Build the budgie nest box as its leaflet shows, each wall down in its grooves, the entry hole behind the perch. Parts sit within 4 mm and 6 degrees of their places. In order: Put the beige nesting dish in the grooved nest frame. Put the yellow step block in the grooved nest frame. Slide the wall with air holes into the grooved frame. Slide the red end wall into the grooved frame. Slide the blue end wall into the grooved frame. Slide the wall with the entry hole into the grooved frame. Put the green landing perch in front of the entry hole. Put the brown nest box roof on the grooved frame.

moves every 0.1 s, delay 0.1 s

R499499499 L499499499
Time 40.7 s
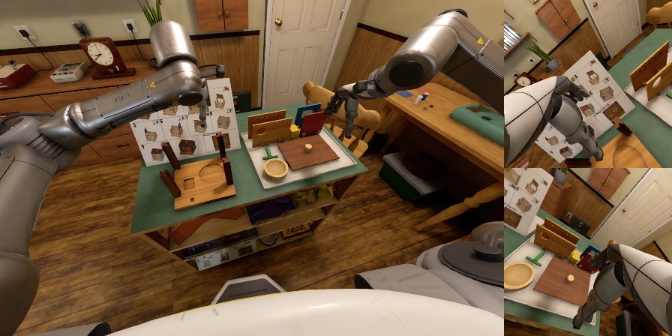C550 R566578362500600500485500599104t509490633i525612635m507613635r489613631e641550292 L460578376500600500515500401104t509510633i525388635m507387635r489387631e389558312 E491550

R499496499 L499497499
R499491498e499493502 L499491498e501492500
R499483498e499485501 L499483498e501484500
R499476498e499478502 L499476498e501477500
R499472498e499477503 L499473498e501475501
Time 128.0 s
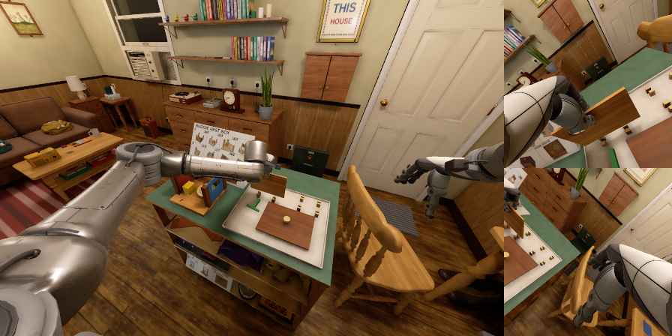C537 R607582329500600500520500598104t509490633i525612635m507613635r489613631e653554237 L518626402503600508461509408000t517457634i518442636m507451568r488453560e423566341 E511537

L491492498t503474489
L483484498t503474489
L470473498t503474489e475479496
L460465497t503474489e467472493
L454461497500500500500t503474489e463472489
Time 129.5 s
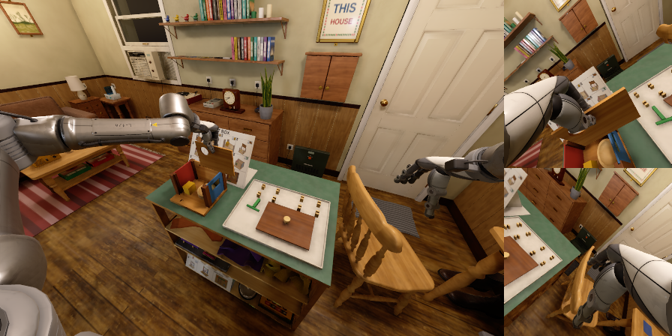C537 R607582329500600500520500598104t509490633i525612635m507613635r489613631e654554237 L456588399503600508460509409000t517457634i518442636m507451568r488453560e375536314 E511537

L441510496t503474489
L445512496t503474489
L453511497t503474489
L470513498t503474489
L488514498500500501500t503474489
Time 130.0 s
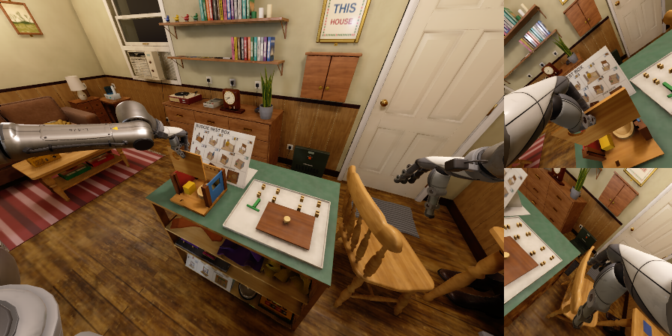C537 R607581329500600500520500598104t509490633i525612635m507613635r489613631e654554237 L426594398503600508460509409000t517457634i518442636m507451568r488453560e363533298 E511537

L498509499t503474489
Lt503474489
L500499498t503474489
Lt503474489
Lt503474489
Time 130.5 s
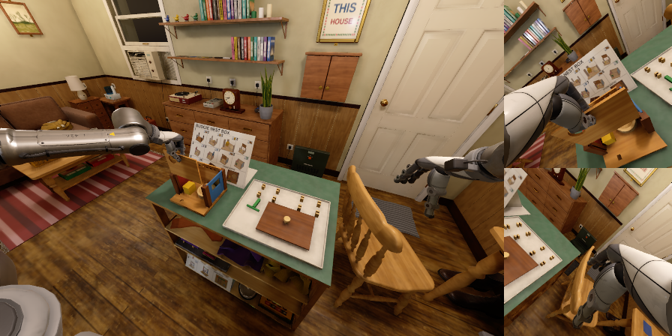C537 R607581329500600500520500598104t509490633i525612635m507613635r489613631e654554237 L423598397502600508460508409000t517457634i518442636m507451568r488453560e362534297 E511537

Lt503474489
L501499500t503474489
L502499500t503474489
L501499499t503474489
Lt503474489
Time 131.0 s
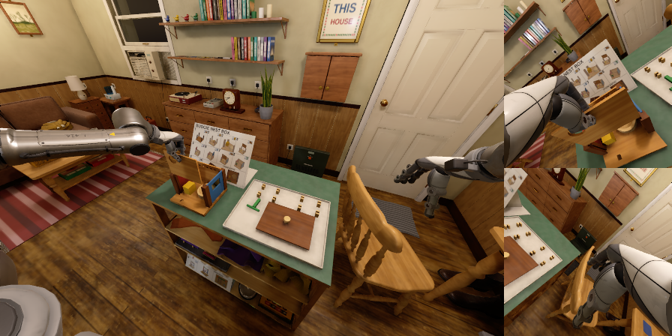C537 R607581329500600500520500598104t509490633i525612635m507613635r489613631e654554237 L423598397502600508460508409000t517457634i518442636m507451568r488453560e362534297 E511537

Lt503474489
Lt503474489
L500501499t503474489
L500504499t503474489
L500507499t503474489
L500508499t503474489
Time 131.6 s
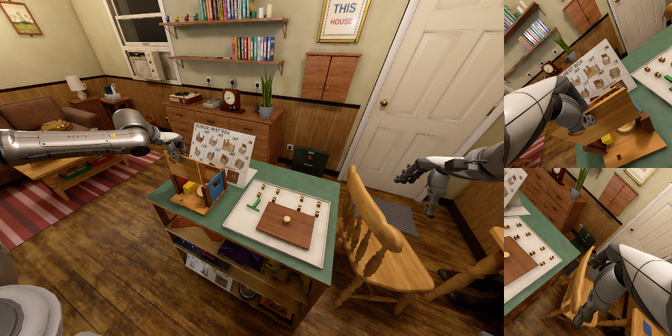C537 R607581329500600500520500598104t509490633i525612635m507613635r489613631e654554237 L423599397502600508460508409000t517457634i518442636m507451568r488453560e362535298 E511537

L500508499t503474489
L500507499t503474489
L500505499t503474489
Lt503474489
Lt503474489
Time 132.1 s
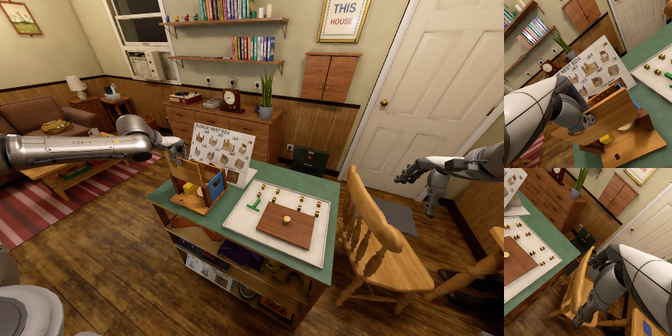C537 R607581329500600500520500598104t509490633i525612635m507613635r489613631e654554237 L423604398502600508460508409000t517457634i518442636m507451568r488453560e363537298 E511537

Lt503474489
Lt503474489
L500504498t503474489
L500513498t503474489
L500524499t503474489
L500531499t503474489
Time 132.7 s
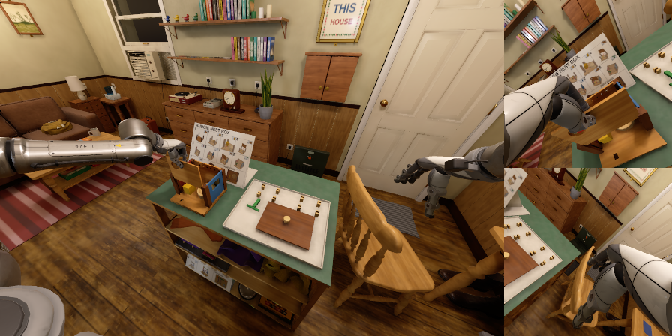C537 R607581329500600500520500598104t509490633i525612635m507613635r489613631e654554237 L423608398502600508460508409000t517457634i518442636m507451568r488453560e362538299 E511537

L500534499t503474489
L500534499t503474489e504517509
L500533498t503474489
L501532498t503474489
L500527498t503474489
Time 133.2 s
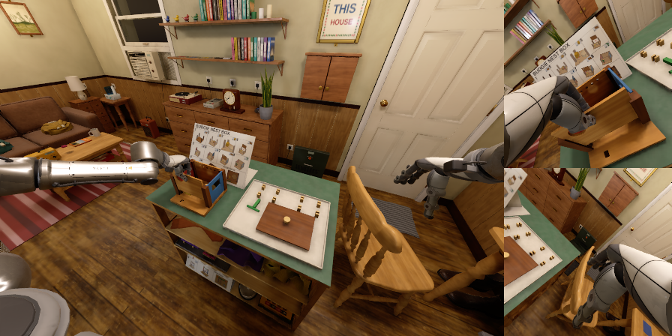C537 R607582329500600500520500598104t509490633i525612635m507613635r489613631e654554237 L423627397502600508460508409000t517457634i518442636m507451568r488453560e363547302 E511537

L500518499t503474489
L500510499t503474489
Lt503474489
Lt503474489
Lt503474489
Lt503475489
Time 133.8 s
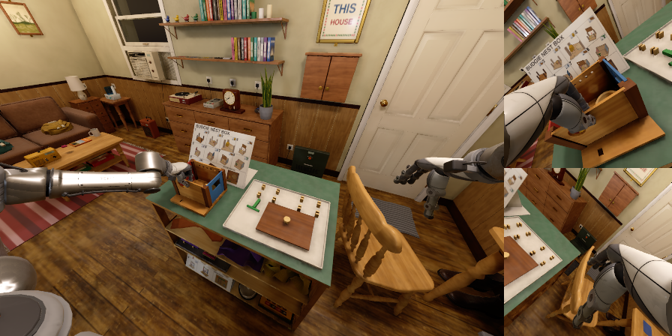C537 R607582329500600500520500598104t509490633i525612635m507613635r489613631e654554237 L423635397502600508460508409000t517458634i518442636m507451568r488453560e364554303 E511537

Lt501487495i502515494
Lt500499500i500501500
Lt500501500i500499500
L500498499
L500498499t500500499i500499499
L500497499t500500499
L500492499t500504500i500495500m500500501
L500484498t499509500i499491500m500499504r500502505
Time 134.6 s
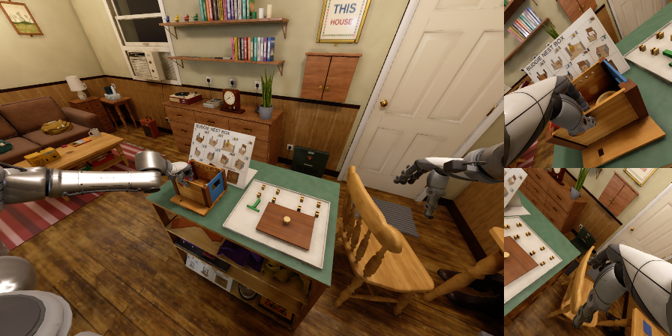C537 R607582329500600500520500598104t509490633i525612635m507613635r489613631e654554237 L423634397502600508460508409000t517460634i518439635m507451568r488453560e364553303 E511537

L500481498t499509500i499491500m500501507r500501505
L500482499t499505500i499495500m500501504r501501506
L500487499m499502507r501501506
L500494499500501500500
L500498499m500501504r500502504
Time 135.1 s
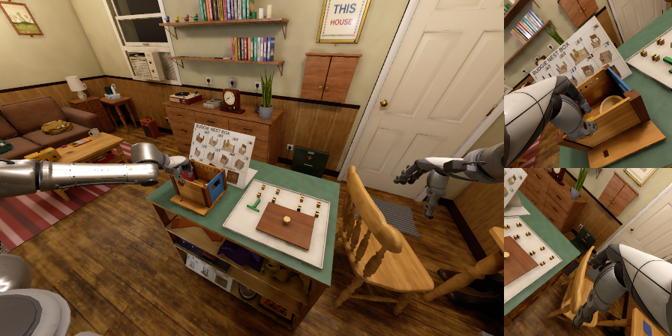C537 R607582329500600500520500598104t509490633i525612635m507613635r489613631e654554237 L423626397502600508460508409011t515469634i517430636m507453576r489455568e363549302 E511537

Lm500500503
hold
L501495498500499500500t500503500i500497500
L503488498500498499500t499505500i499495500
L514485497500493497500
L530489494499484495500
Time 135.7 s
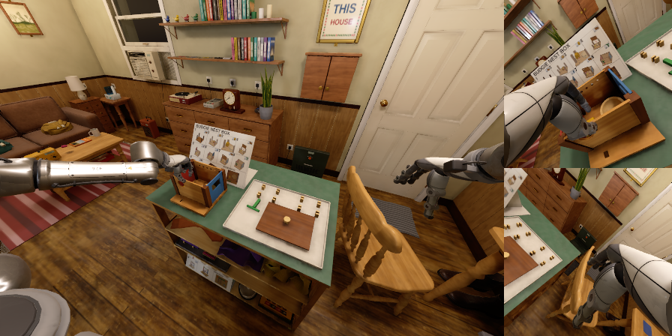C537 R607582329500600500520500598104t509490633i525612635m507613635r489613631e654554237 L424624397503600508461509409014t515471634i517428636m507453580r489457571e363547301 E511537

L543495491498476493500i500499500e513517518
L550498490498473492500
L553501490498472491500
L554506489499471491500
L554512489500471491500
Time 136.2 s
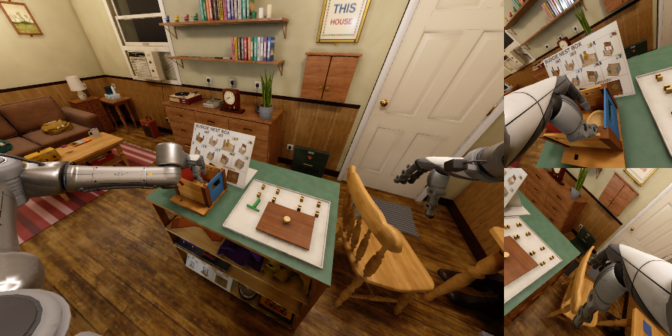C537 R607582329500600500520500598104t509490633i525612635m507613635r489613631e654554237 L446621393513599508503508400018t515473634i516425636m507453580r489457571e370556310 E511537

L553517489501472491500e544541533
L552523488501472491500e552544531
L551528489502473492500e557548526
L550533489503474493500e561549520
L549535489504474493500e565548514
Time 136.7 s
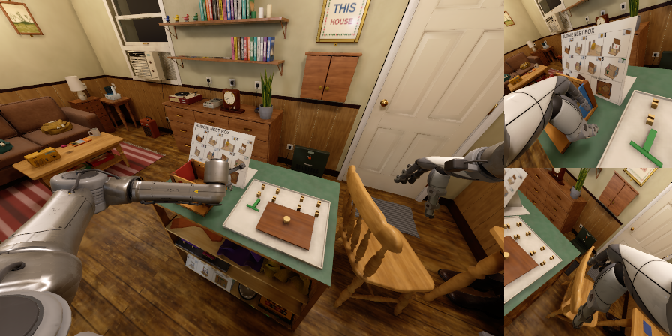C537 R607582329500600500520500598104t509490633i525612635m507613635r489613631e654554237 L475631389523595520554504416018t515473634i516425636m507453580r489457571e393579326 E511537

L546536489504475494500e565545507
L543536491503478494500e562540501
L533533496503484496500e550530497
L518526501502492498500
L506517503
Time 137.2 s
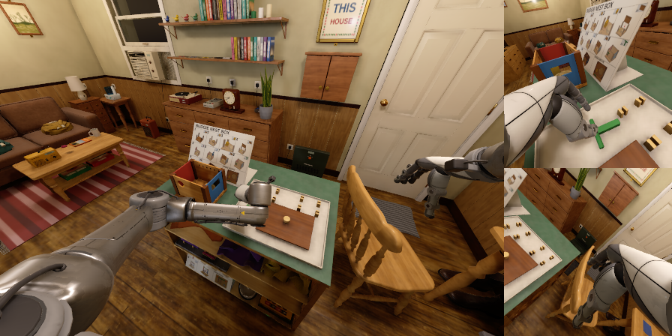C537 R607582329500600500520500598104t509490633i525612635m507613635r489613631e653554237 L498649385522591535584500446018t515473634i516425636m507453580r489457571e424601329 E511537

L500507501
L499501499500500500500
hold
hold
L500505502
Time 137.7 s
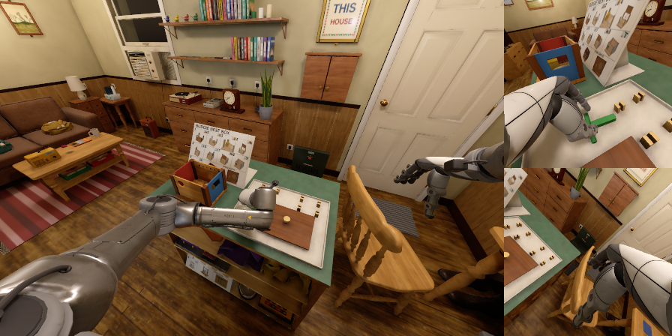C537 R607582329500600500520500598104t509490633i525612635m507613635r489613631e653554237 L500654386522591536585500448018t515473634i516425636m507453580r489457571e428603328 E511537

L501510504
L501513504
L502514504
L502514505
L502511504e506500501
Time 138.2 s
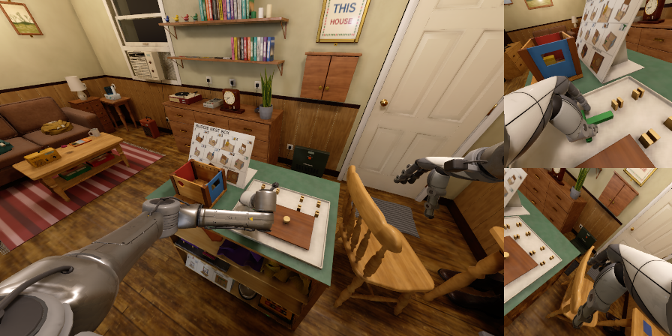C537 R607582329500600500520500598104t509490633i525612635m507613635r489613631e653554237 L501660388522591536585500448018t515473634i516425636m507453580r489457571e430605327 E511537

L500506502e503499501
hold
hold
L499501499
Lt500498500i500503500
Lt501495500i500506500
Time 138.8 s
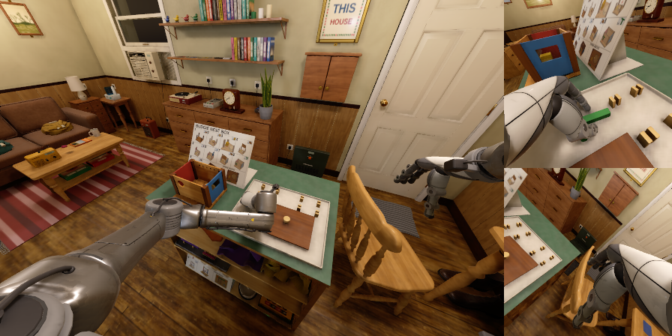C537 R607582329500600500520500598104t509490633i525612635m507613635r489613631e653554238 L502663390522591536585500448018t515473634i516425636m507453580r489457571e431605328 E511537

hold
Lt501495500i500506500
Lt501495500i500506500
Lt501495500i501506500
Lt501495500i501507500
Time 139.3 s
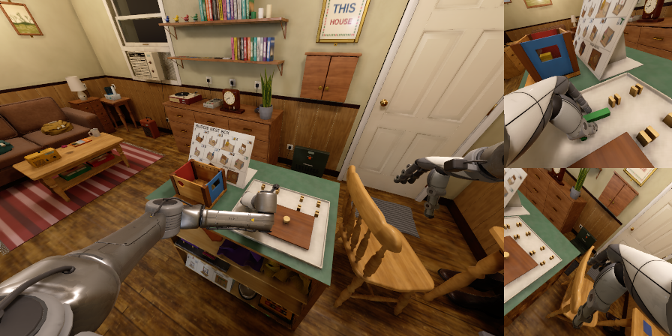C537 R607582329500600500520500598104t509490633i525612635m507613635r489613631e653554238 L502663390522591536585500447011t515470634i517433636m507453580r489457571e431606328 E511537

Lt501494500i501506500
Lt501494500i500506500
Lt501495500i501506500
L498501500t501493498i501507498m500500499
Lt501487496i502512495m500500497r500500497
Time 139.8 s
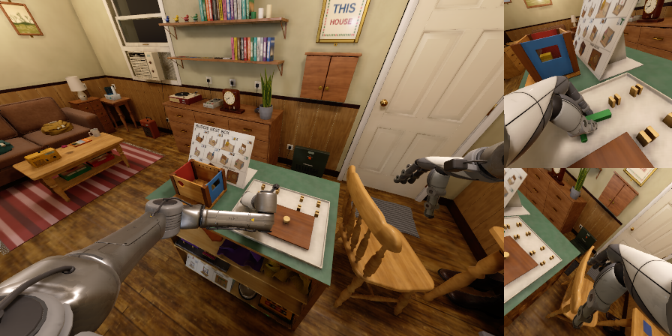C537 R607582329500600500520500598104t509490633i525612635m507613635r489613631e653554238 L502662390522591536585500448005t516467635i517439637m507453580r489457571e431606328 E511537

L498500500t502482494i502514494m500500496
L499495499t502482494i502512494r500500497
L499489499t502482494i502510495m500500497r500500497
L499481499t502485495i502509495m500500497r500500497
L499477499t501491498i502508497m500500497r500500497
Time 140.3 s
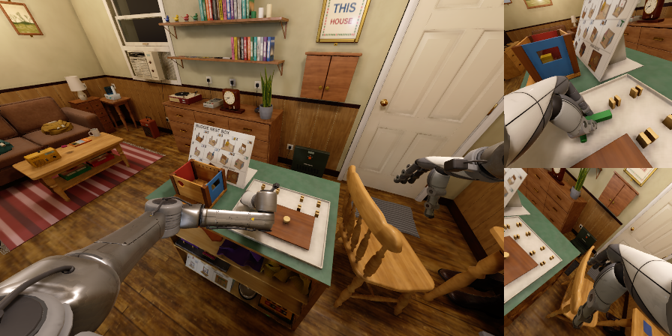C537 R607582329500600500520500598104t509490633i525612635m507613635r489613631e653554237 L502660390522591536585500448003t516466634i517441636m507453576r489457567e431605328 E511537

L499479499t500494499i501508498m500500497r500499497e498490506
L499485499t500494499m500500497
L499491500i501508497m500500497r500499498
L499496500t501492498m500499498r500499499
Lt501492498r500499499
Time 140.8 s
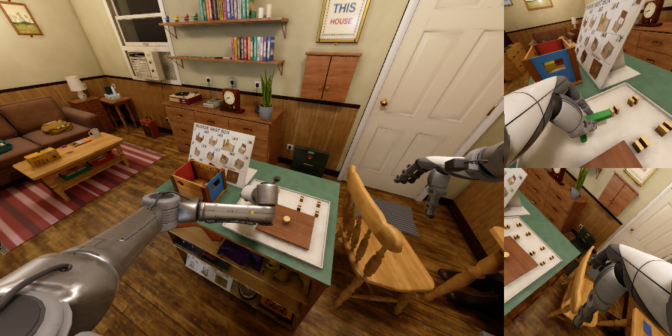C537 R607581329500600500520500598104t509490633i525612635m507613635r489613631e653554237 L502652390522591536585500448004t516466635i518440636m507453571r489456563e430601330 E511537

hold
hold
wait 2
L498500499
hold
hold
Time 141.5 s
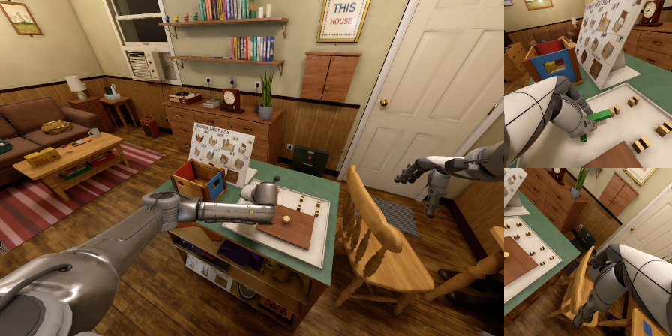C537 R607581329500600500520500598104t509490633i525612635m507613635r489613631e653554237 L502652390522591536585500448004t516466635i518440636m507452570r489455562e430601330 E511537

hold
L493496496499505502500
L487493491498511504500
L479490486497517508500
L474487481496522511500e462477502
L471485478496526513500t501490497i501508497e457470501
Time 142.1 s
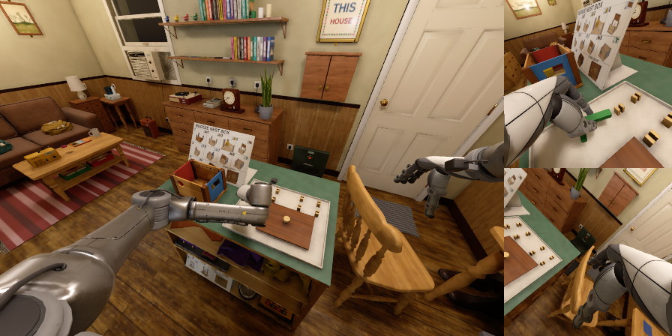C537 R607581329500600500520500598104t509490633i525612635m507613635r489613631e653554237 L497649386521593531576504435004t516466635i518440636m507452570r489455562e421598330 E511537

L469485478495527513500t501489497i501510497m500500499r500499499e457468499
L469485477494527514500t501488497i501511496m500499498e457467496
L469484477494528514500t501487496i502513495e459466493
L470484477495528513500t501486496i502515495r500500499e461466490
L470485477495527513500t502485495i503515494m500500499e463463489
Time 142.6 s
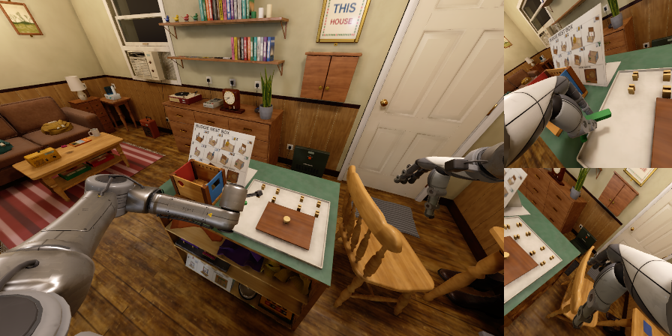C537 R607582329500600500520500598104t509490633i525612635m507613635r489613631e653554237 L481642374508599515534512407004t516465634i517440636m507451569r489454561e399581328 E511537

L470485477495527514500t501485495
L469486477495527514500t501485495
L470487480496527513500t501485495
L470488484497527513500t501485496
L471489490499527513500t501485496
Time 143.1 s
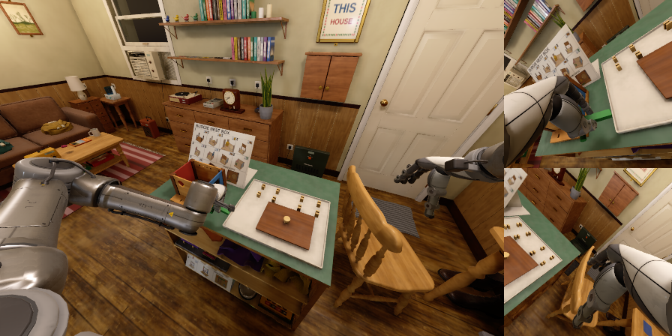C537 R607582329500600500520500598104t509490633i525612635m507613635r489613631e654554237 L464634362488599509481507402003t516465634i519441636m507451568r489454561e380563320 E511537

L471491495502527512500t501485496
L471493500504527510500t501485495e476474473
L470494504506527509500t501485495
L470496510508526508500t502485495
L470498515510527507500t502485496
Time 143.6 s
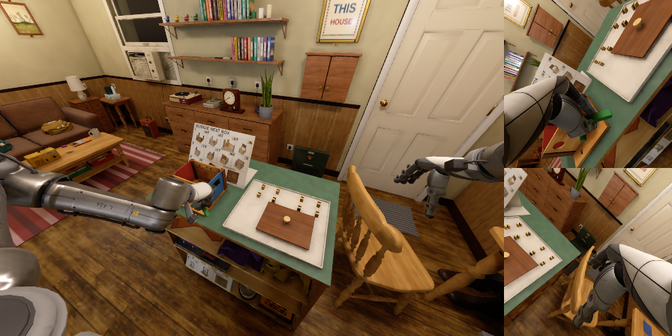C537 R607582329500600500520500598104t509490633i525612635m507613635r489613631e654554237 L448630361474593524435502424003t516465634i519441636m507451568r489454561e366549306 E511537

L471500520512527506500
L470500523513527505500
L471501524513527505500
L471501523513526505500
L472502521511524505500
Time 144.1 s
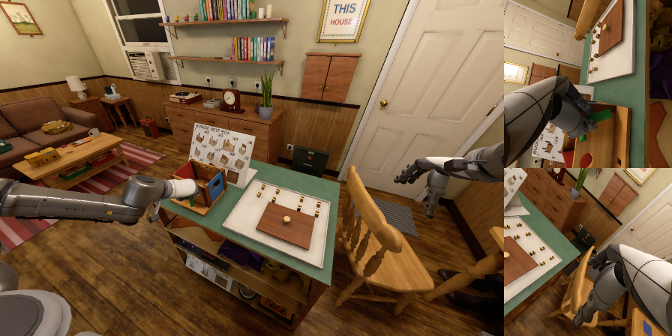C537 R607582329500600500520500598104t509490633i525612635m507613635r489613631e654554238 L434629373483582555406504466003t516465634i519441636m507451568r489454561e358545292 E511537

L473503519510522505500
L473502520510522504500
L470502523512524504500
L470503524513525505500
L472507523512523505500
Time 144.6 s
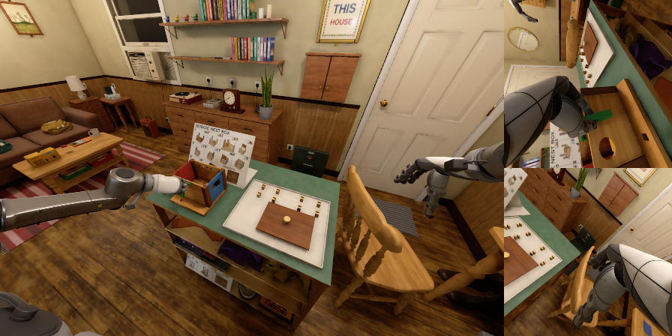C537 R607582329500600500520500598104t509490633i525612635m507613635r489613631e654554238 L420630386506567574401497511003t516465634i519441636m507451568r489454561e354563283 E511537

L478510520510519504500
L486514513507513503500
L493517507504508502500t502486496i501512495
L496520503502504501500t502488496i501511496r500499499
L498521502501501501500t502492498i500507498
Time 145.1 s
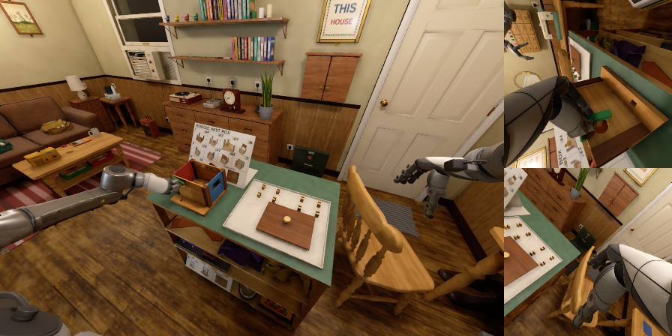C537 R607582329500600500520500598104t509490633i525612635m507613635r489613631e654554237 L411636394527556578409488540004t516465634i518441636m507451568r489454561e358577287 E511537

L499521500500500501500t502493498i501506498m500500501r500500501
L500520499i501507498
L500519499m500501502r500501502
L501515499
L500507499i501508497
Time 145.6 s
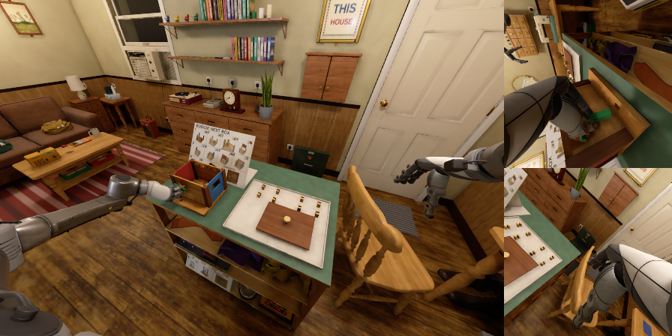C537 R607582329500600500520500598104t509490633i525612635m507613635r489613631e654554237 L410648395528556578410487542004t516465634i518439636m507451569r489454561e362585289 E511537

hold
hold
hold
hold
hold
L502498499
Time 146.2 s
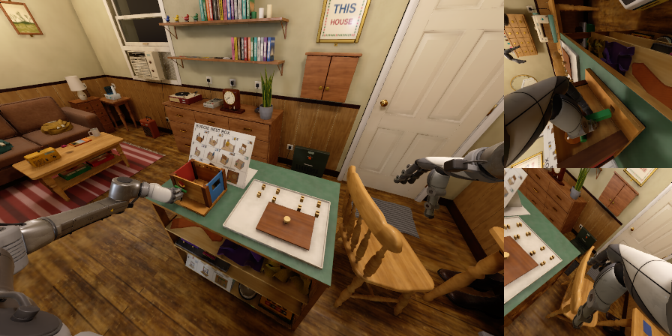C537 R607582329500600500520500598104t509490633i525612635m507613635r489613631e654554237 L410650395528556578410487542004t516465634i518440636m507452570r489454562e362587289 E511537

hold
hold
hold
L501502497500502500500
L502504496500503499500
L501504497
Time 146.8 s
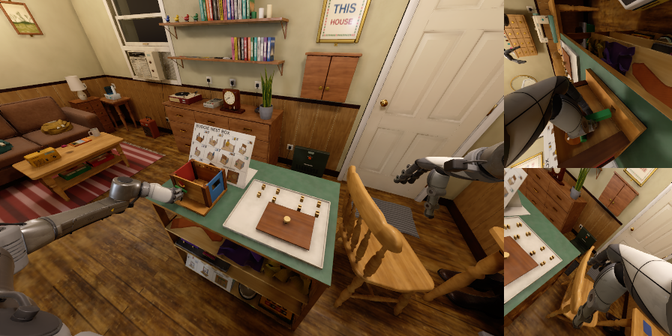C537 R607582329500600500520500598104t509490633i525612635m507613635r489613631e654554238 L410650395529556578410487543004t516465634i518440636m507452570r489454562e362587289 E511537

L500503498
L500502499
L501502499
L502501499
L503500500
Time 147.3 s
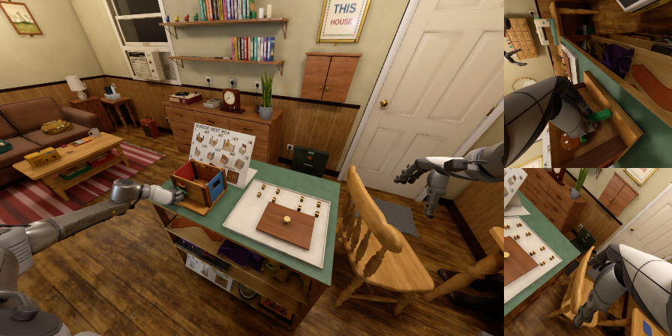C537 R607582329500600500520500598104t509490633i525612635m507613635r489613631e654554238 L411652395530556577411488544004t516465634i518440636m507452570r489454562e363589290 E511537

L503499500501500499500
L502499500502500497500
L498501498503500491500
L494503496504500486500
L492504496505500487500t501492498
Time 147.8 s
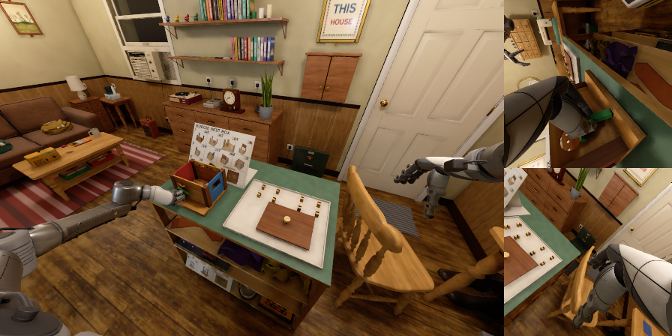C537 R607582329500600500520500598104t509490633i525612635m507613635r489613631e654554237 L411653395534552579410492544004t516466634i518440636m507452570r489454562e364592289 E511537

L493504497504500490500t501490498i501509497
L496502498503500494500t501489497i501511496m500499499r500500499
L498502498502500497500t501493499i501507498
Lt501493498
Lm500501501r500500501
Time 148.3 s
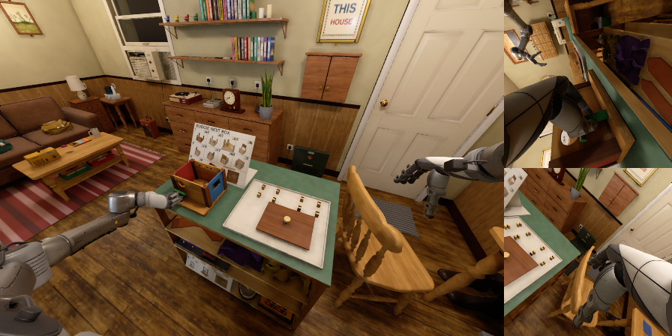C537 R607582329500600500520500598104t509490633i525612635m507613635r489613631e654554237 L409654394542541581410504544004t516466634i517440636m507451569r489454561e368600287 E511537

hold
hold
hold
Lt501495499i501506498
L500499499t500498500i500502500
Lt500501500i500499500
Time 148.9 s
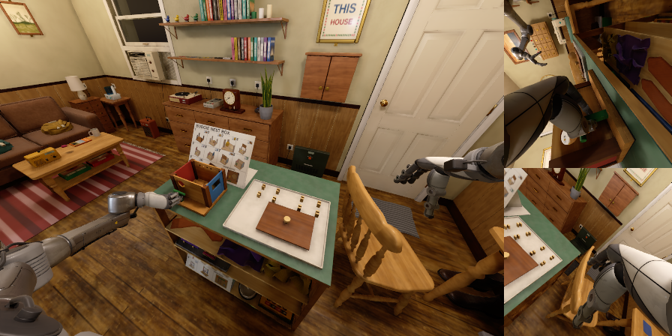C537 R607582329500600500520500598104t509490633i525612635m507613635r489613631e654554238 L409654394542540581410504544004t516466634i517440636m507452570r489454562e368600287 E511537

hold
Lt500501500i500499500
Li500499500
L500498498t500503500i500497500
L499496495t499506499i499492499m500500502r500501503
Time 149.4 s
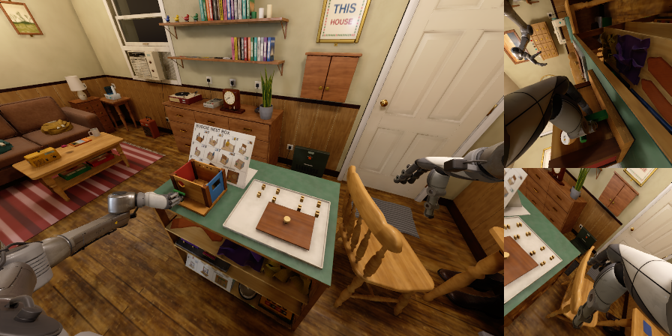C537 R607582329500600500520500598104t509490633i525612635m507613635r489613631e654554238 L409654394542541581410504544007t516468635i517438636m507452570r489454562e368600287 E511537

L495493488t499508500i499488500m500499504r500501505
L491490481t499505500i499490500m500500505r500501506
L489490479t500501500m500499504r500501505
L491491482t500498500m500500502r500501504
L496495489m500500502
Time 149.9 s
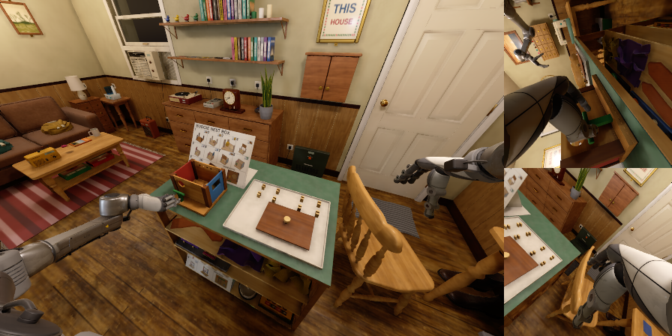C537 R607582329500600500520500598104t509490633i525612635m507613635r489613631e654554238 L405651387541541581410504544020t514475634i516426636m507452575r489456568e363597280 E511537

Lm500500502
Lm500500502r500500501
Lm500500502
Lm500501503
Lt499504501i500495501m499501506
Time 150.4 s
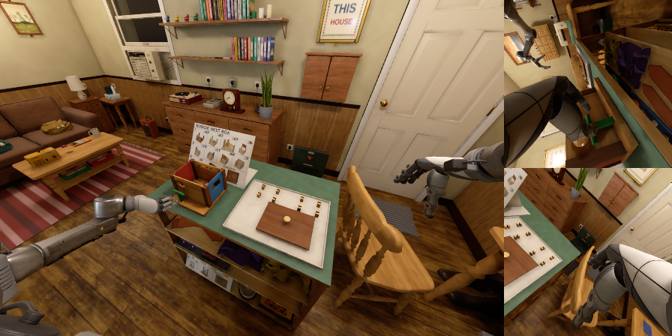C537 R607582329500600500520500598104t509490633i525612635m507613635r489613631e654554238 L404650385542541581410504544018t515473634i516426636m507452578r489456571e361596278 E511537

Lt497515502i502484502m499498522
L500499499t496527501i505471501m498476545
Lt495529499i507472499m499443549
Lt496524497i506481498m500444533
Li505489498m502458511
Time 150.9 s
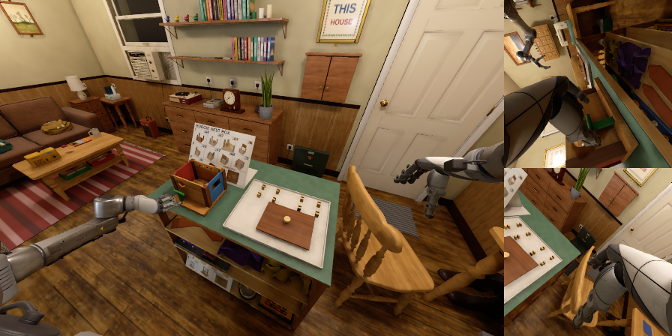C537 R607582329500600500520500598104t509490633i525612635m507613635r489613631e654554238 L404650385542541581410504544066t511497636i521399637m505432625r489456571e361596278 E511537

Lm502481500
hold
L501498498500499500500t501496501i501500500m500502500
L509497494498497500500t501493501i500503500m500509500
L519497489495495501500t502490501i500506500m500512501
